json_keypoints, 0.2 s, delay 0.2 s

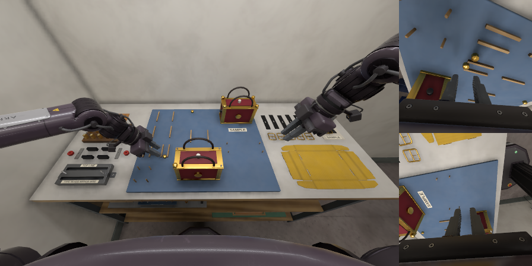R 436 -301 215, 3 34 -94, -100 9 0, 17. L 458 182 78, 12 -46 -88, 97 26 -1, 28. Base. Head 0 50. Camera 132 0 587, 64 0 -77, 0 -100 0
{"right": {"points": [432.6, -342.0, 327.4, 454.3, -302.9, 214.5, 417.7, -299.7, 214.6]}, "left": {"points": [444.2, 236.9, 183.9, 481.4, 188.5, 77.8, 435.2, 175.9, 78.2]}, "base": [0.0, 0.0, 0.000], "head": [0.001, 0.872]}

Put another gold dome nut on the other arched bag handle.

{"right": {"points": [432.5, -342.3, 327.5, 454.2, -303.2, 214.7, 417.6, -300.0, 214.7]}, "left": {"points": [443.5, 235.8, 171.4, 481.2, 187.5, 65.4, 435.0, 174.9, 65.6]}, "base": [0.0, 0.1, 0.001]}
